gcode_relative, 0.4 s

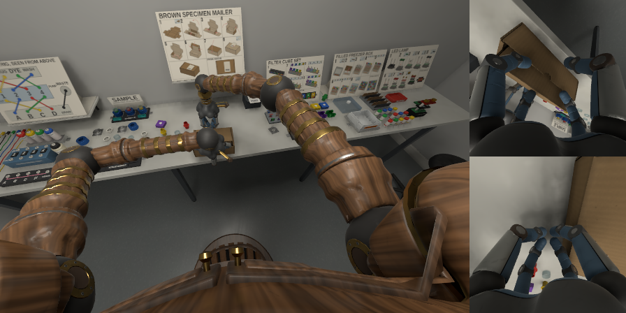R 845 43 59, 2 0 -100, -70 72 -1, 16, tips 0 -17 179, 18 1 180, 1 19 180, -17 -1 178. L 633 33 95, 51 -1 -86, -86 2 -51, 91, tips 0 56 179, 57 0 179, 0 -54 178, -56 -2 178. Base. Head -8 56. Camera 110 -8 769, 56 -8 -83, -14 -99 0

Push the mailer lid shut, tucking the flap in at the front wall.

T1 G91 G1 X0.0 Y0.0 Z0.0 A0.0 B0.0 C0.0 S14.4
T2 G91 G1 X-7.7 Y0.3 Z-20.9 A-0.4 B5.3 C-0.1 S88.4
T2 M100 (middle) -0.1 -1.9 0.7
